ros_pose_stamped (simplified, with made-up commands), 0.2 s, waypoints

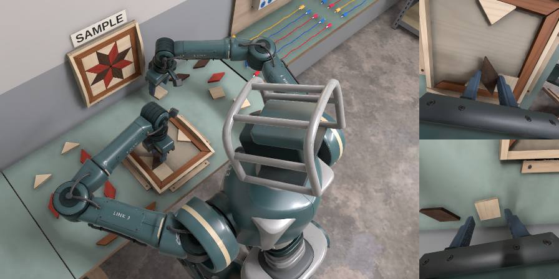R 602 -75 41, 20 4 -98, -20 98 0, 61. L 375 101 43, 0 0 -100, -100 0 0, 33. Base. Camera -122 422 1051, 36 -40 -84, -67 -74 6
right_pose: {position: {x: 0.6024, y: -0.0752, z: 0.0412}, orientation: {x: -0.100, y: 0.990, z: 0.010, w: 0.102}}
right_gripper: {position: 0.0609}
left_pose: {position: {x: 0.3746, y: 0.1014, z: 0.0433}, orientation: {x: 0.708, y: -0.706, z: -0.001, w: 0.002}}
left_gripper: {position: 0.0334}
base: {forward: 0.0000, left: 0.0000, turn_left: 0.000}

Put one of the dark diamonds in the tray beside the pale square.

right_pose: {position: {x: 0.6017, y: -0.0749, z: 0.0337}, orientation: {x: -0.099, y: 0.990, z: 0.010, w: 0.102}}
left_pose: {position: {x: 0.3745, y: 0.1019, z: 0.0378}, orientation: {x: 0.708, y: -0.706, z: -0.001, w: 0.002}}
left_gripper: {position: 0.0260}
base: {forward: -0.0001, left: 0.0000, turn_left: 0.000}
